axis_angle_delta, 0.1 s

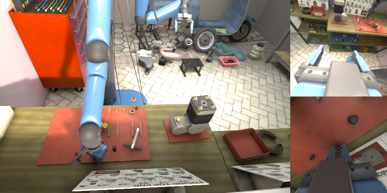R 330 -710 25, 0 0 -100, 100 4 0, 20. L 408 189 278, 33 -77 -54, -92 -39 0, 94. Base. Camera 612 -946 803, -24 65 -72, 90 43 8

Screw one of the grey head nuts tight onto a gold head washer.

right position: 0.0 0.0 0.0; gripper: 0.0
left position: 0.0 0.0 0.0
base: 0.0 0.0 0.0
